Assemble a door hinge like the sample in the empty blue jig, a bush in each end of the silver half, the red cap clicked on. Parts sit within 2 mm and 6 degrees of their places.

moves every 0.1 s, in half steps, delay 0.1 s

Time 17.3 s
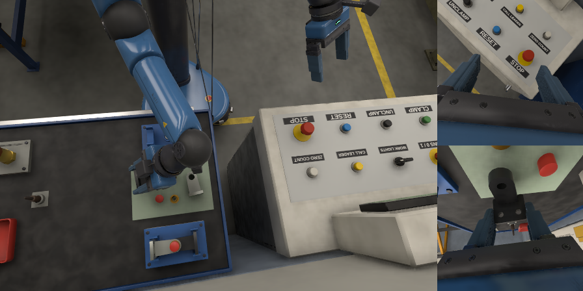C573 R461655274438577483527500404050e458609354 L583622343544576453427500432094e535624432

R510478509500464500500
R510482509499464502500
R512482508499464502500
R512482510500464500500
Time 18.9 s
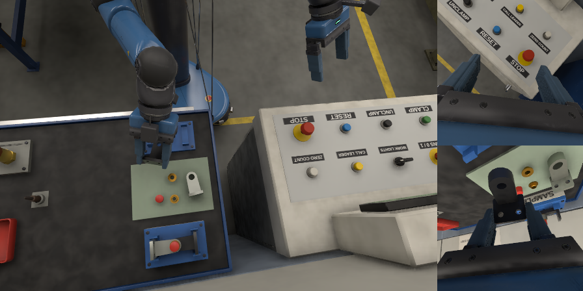C573 R473644284492576436599500488050e440623386 L583622344544576453427500432094e535624432

R515494514500464500500
R514496516500464500500
R514498516500464500500
R514498516500464500500
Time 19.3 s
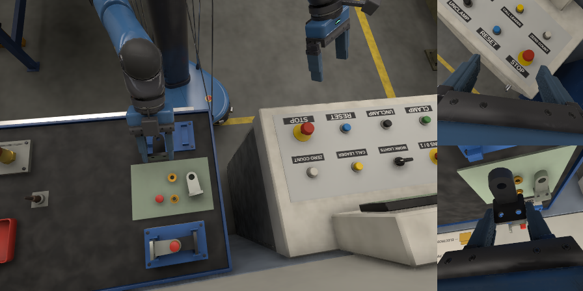C573 R477643287511576436599500517050e437624391 L583622344544576453427500432094e535624432

R516498517500464500500
R516498517500462500500
R514498516500462500500
R514500518500464500500
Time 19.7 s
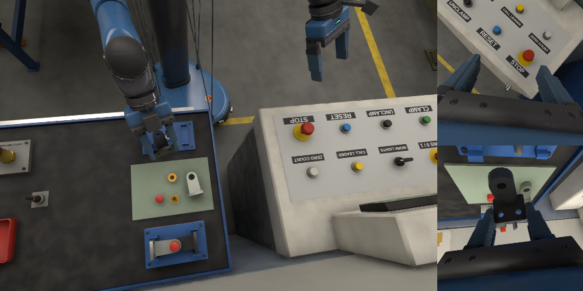C573 R480643290526576441591500541050e435624394 L583622344544576453427500432094e535624432

R514500518500464500500
R514498518500464500500
R514500518500464500500
R514500518500462500500
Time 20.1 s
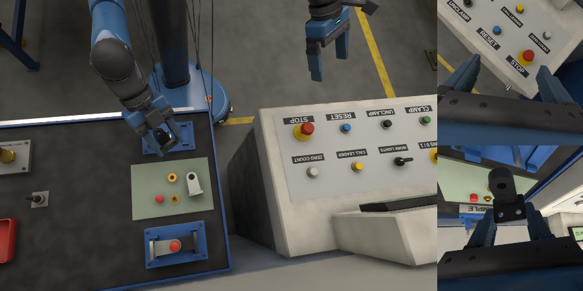C573 R483643294544576452574500567050e435624395 L583622344544576453427500432094e535624432

R513500520500462500500
R513500520500464500500
R513500520500464500500
R511500520500462500500
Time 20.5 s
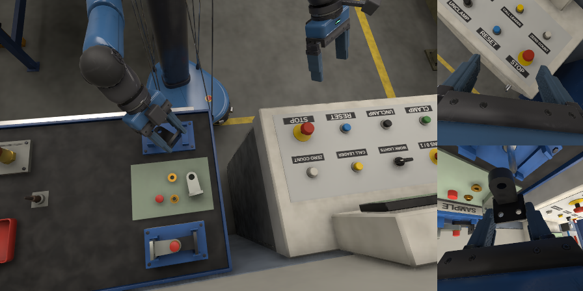C573 R486643299555576466552500586050e435624392 L583622344544576453427500432094e535624432

R511502522500462500500
R511502522500464500500
R511502522500464500500
R511500520500464500500
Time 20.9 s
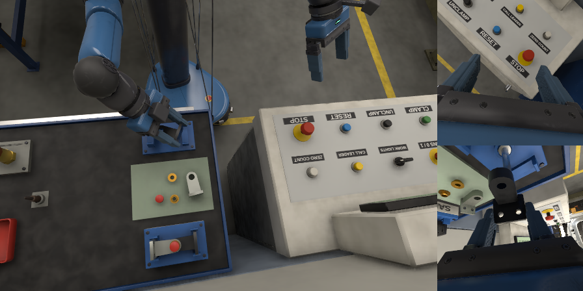C573 R489644303563576484525500597050e436624388 L583622344544576453427500432094e535624432

R511502522502464501500
R509502521500464500500
R507500519500466500500
R506500514500474500500
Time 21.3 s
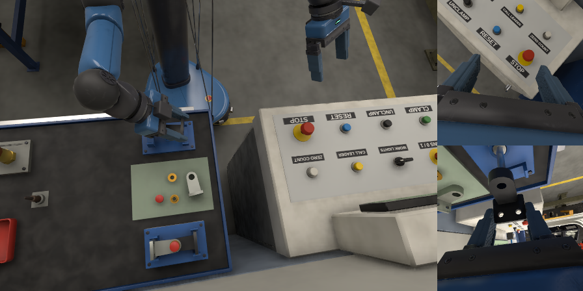C573 R491645308565576502497500600050e437623383 L583622344544576453427500432094e535624432

R503500511499482502500
hold
R499498502500498500500
hold
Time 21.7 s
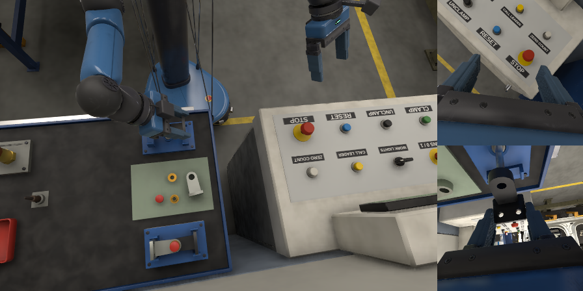C573 R492645309564577509486500599050e438622379 L583622343544576453427500432094e535624432

R500498500
hold
R502500501
R501502502
R499506502
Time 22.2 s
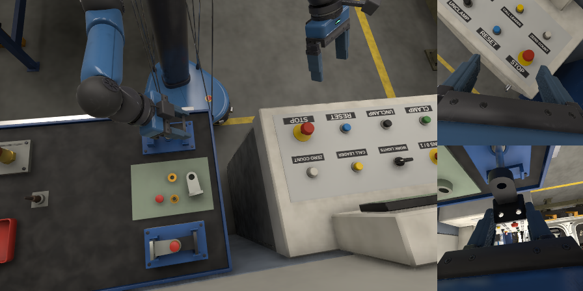C573 R492646309564576509486500599050e438622379 L583622344544576453427500432094e535624432

R499508502
R500508500
R500508500
R500508500
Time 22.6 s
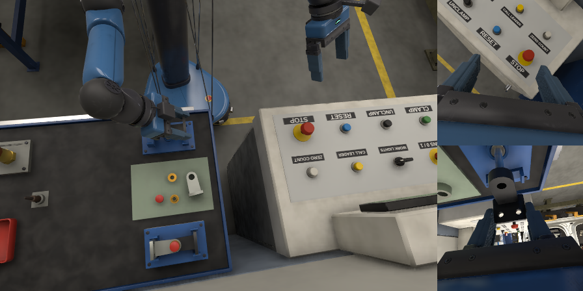C573 R492647310564576509486500599050e438622380 L583622344544576453427500432094e535624432

R499510502
R498510501
R498508499
R500508500
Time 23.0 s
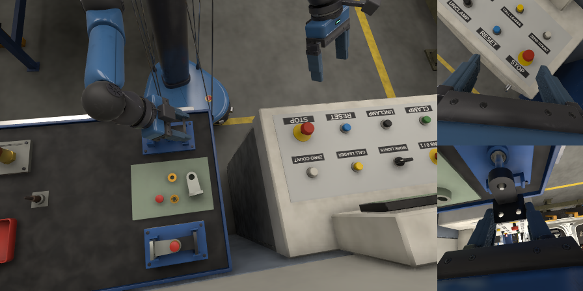C573 R492650310564576509486500599050e437622381 L583622344544576453427500432094e535624432

R500510500
R499510502
R499508502
R500508500
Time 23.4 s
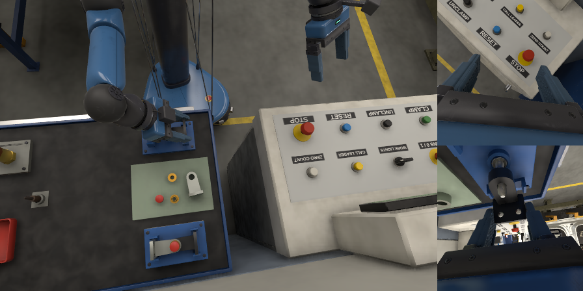C573 R492652310564576509486500599050e437622381 L583622344544576453427500432094e535624432

R500510500
R500510500
R499510502
R499508502
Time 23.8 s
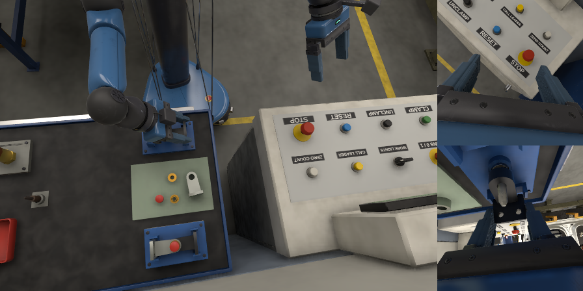C573 R492655309564576509486500599050e437622381 L583622344544576453427500432094e535624432

R499508502
R500508500
R500504500
hold
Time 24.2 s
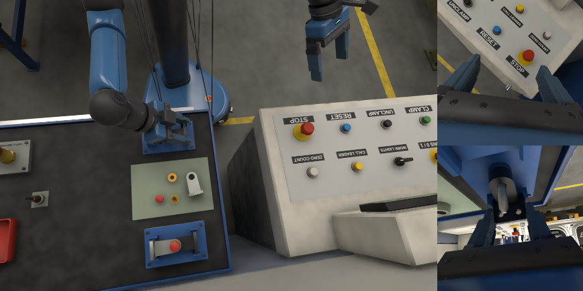C573 R492657310564576509486500599050e437623382 L583622344544576453427500432094e535624432

R500502500
hold
R500498500
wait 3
R500500500500500500513
hold
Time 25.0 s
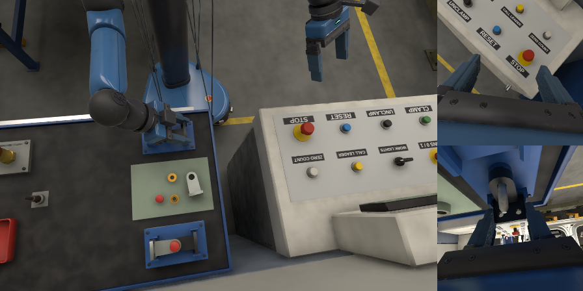C573 R492657310564576509486500599050e437623382 L583622344544576453427500432094e535624432

hold
hold
R500498500
R492480498502502501500
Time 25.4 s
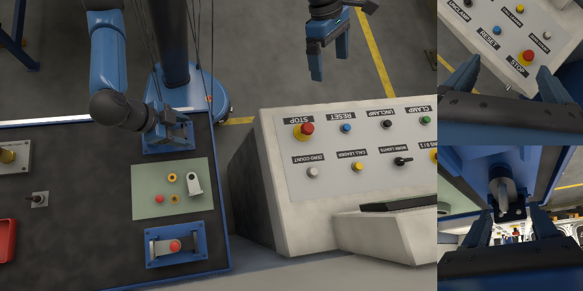C573 R492657309564576509486500599063e437623382 L583622344544576453427500432094e535624432

R487462496504508501470
R485460486518530501500
R487468473535554501500
R491480464541566501500
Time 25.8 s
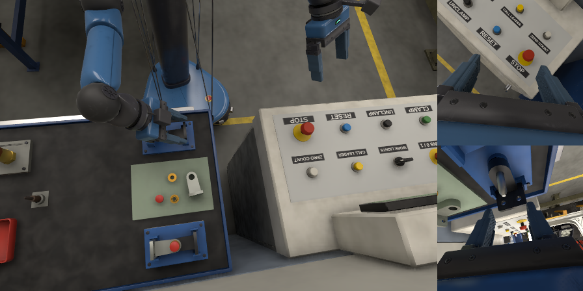C573 R490651308564576507497493600053e437622381 L583622344544576453427500432094e535624432

R496492463541570501500
R497498466544570500500
R497498466544570498500
R497498466545570496500
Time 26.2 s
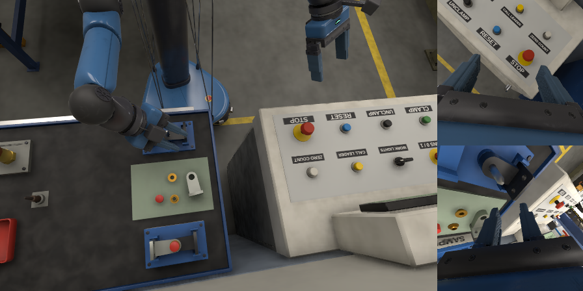C573 R488648299565576496551460576033e437622378 L583622344544576453427500432094e535624432

R497500466543568493500
R496500463543568493500
R496500463544570491500
R498500464544568489500
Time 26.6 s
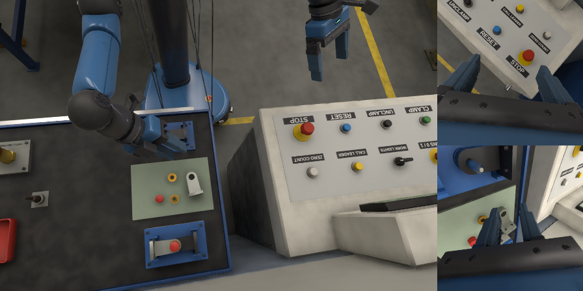C573 R488648291564576488576439523033e437621376 L583622344544576453427500432094e535624432

R498498464545568488500
R496498463545568488500
R496500463545568486500
R496500462546568484500
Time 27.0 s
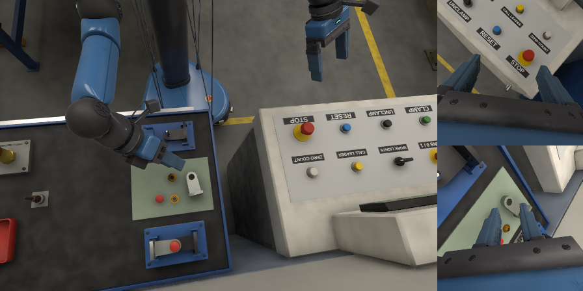C573 R487648284563575482569435469033e438620372 L583622344544576453427500432094e535624432

R496502463544566483500
R496504463544566483500
R496504462545566481500
R496506463545566479500
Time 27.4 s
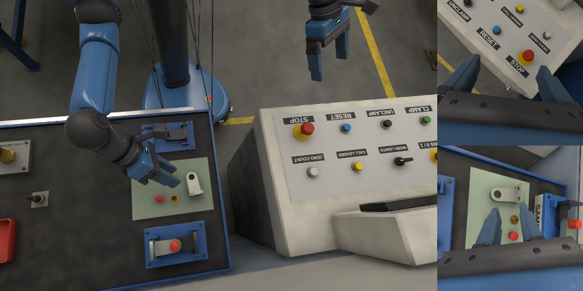C573 R486649275562575476532448421033e438619368 L583622344544576453427500432094e535624432

R496506462545564479500
R498508464545562479500
R498508464543560479500
R497506472534548482500
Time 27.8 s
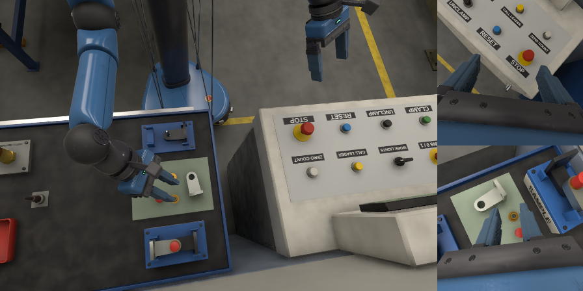C573 R485651266560575472476484404033e439616362 L583622344544576453427500432094e535624432

R497504481522532487500
R498502491510516494500
R499498498502506499500
hold
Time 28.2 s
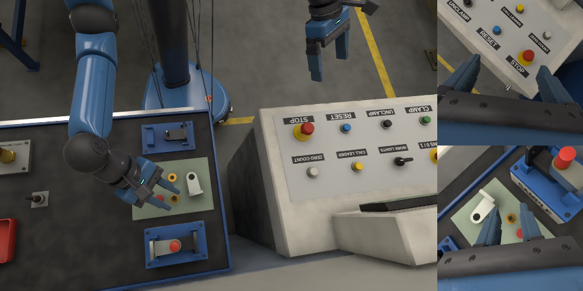C573 R485652262560574470456500410033e439615359 L583622344544576453427500432094e535624432

R499500502
hold
hold
R506520502
